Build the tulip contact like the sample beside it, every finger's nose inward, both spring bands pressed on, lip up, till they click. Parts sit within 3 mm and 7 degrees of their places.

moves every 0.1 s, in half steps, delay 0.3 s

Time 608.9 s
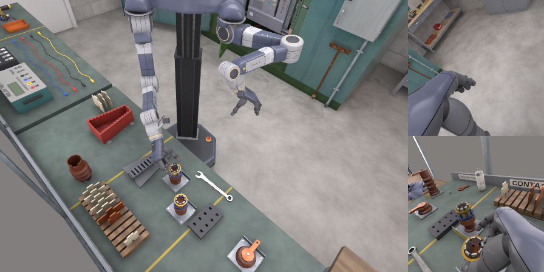C551 R482732388569566470463497407040t515509625i515585626m506543574r490540566l478539560e442716504 L560701443494599490402493483096t515512623i521394624m504394625r487393622l472396602e601641482

Rt500507499i501491499m500500498r500500498l501500498
Rt500498500i500498500m500500501r500499500l501500500
Rt501503500i501494500m500500499r500500499l500500499
Rt500500501i500502500m500500501r500500501l500500501
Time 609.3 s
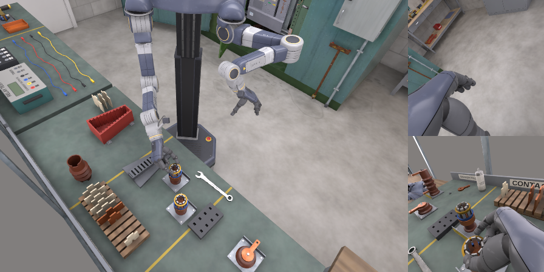C551 R482732388569566470463497407025t515519624i515575625m506543574r490540566l479539559e442716504 L560701443494599490402493483096t515512623i521394624m504394625r487393622l472396602e601641482

R499500502t500501500
R499506502
R499512502
R499512502
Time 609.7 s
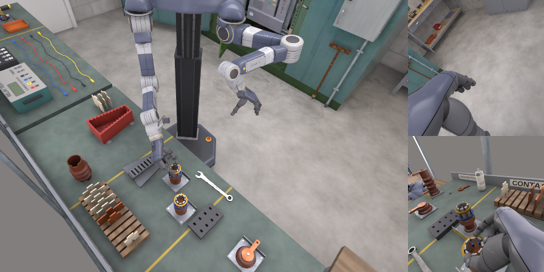C551 R482732388569566470463497407020t515521624i516570625m506543573r490540565l479539559e442716504 L560701443494599490402493483096t515512623i521394624m504394625r487393622l472396602e601641482

R499514502
R499518502
R501522502t496499500i499500500
R501526502t496500500
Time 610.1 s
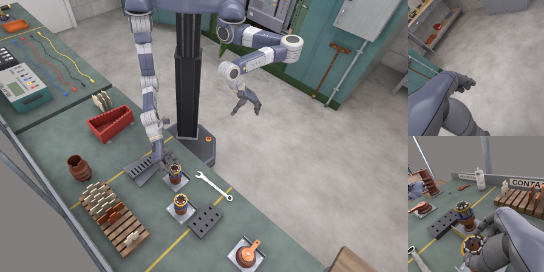C551 R482733388570565470463496407021t517522624i516573625m506543574r490540566l479539560e442716505 L560701443494599490402493483096t515512623i521394624m504394625r487393622l472396602e601641482

R501532504t497506499i500495499m500500499r500500499l500500499
R501536504t497512498i501490498m500500497r500500497l500500497
R501538504t497515497i501487497l501500497
Ri500488498m500500497r500500497
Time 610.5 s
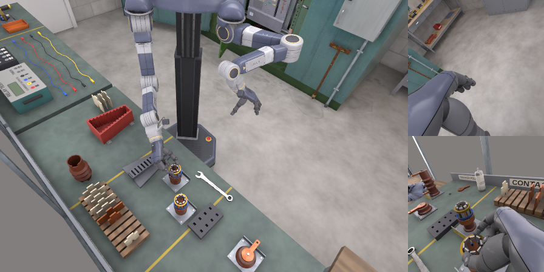C551 R482733388570564469463496407022t519521624i516572625m506543574r490540566l479539560e442716505 L560700444494599490402493483096t515512623i521394624m504394625r487393622l472396602e601641482

R503536505m500500497r500500497l501501497
Rm500500497
Rm500500497r500500497l500500498
Rt494514498i500489498m500500497r500500497l500500498
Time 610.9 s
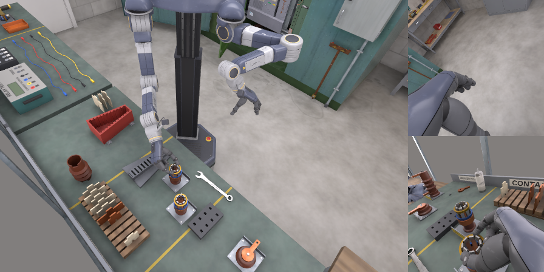C551 R481734388570564468463495407021t522521624i517570625m506543570r490540562l479539557e442716505 L560700444495599490402493483096t515512623i521394624m504394625r487393622l472396602e601641482

R505538505t494513498i500491498m500500497l500500498
R505544505t493512498i499492498m500500497r500501498l500501498
R505546505t493510498i499494499
Rt493509498i498495499m500501498r499501499l500501499
